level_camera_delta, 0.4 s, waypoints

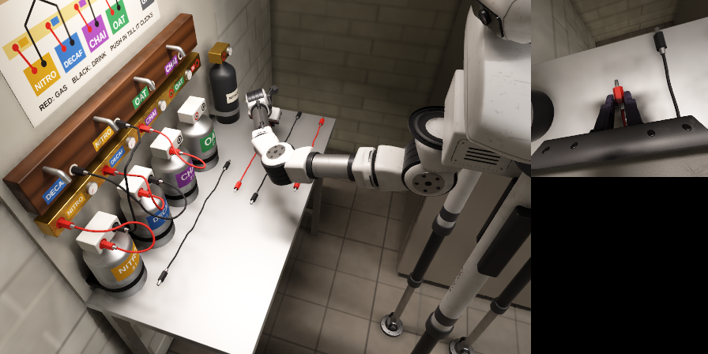R -19 968 1203, 17 84 51, 94 1 -33, 18. Base. Camera 987, -3 73 69, 100 4 0

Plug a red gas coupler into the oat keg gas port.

R500475500500499500483 B500500500
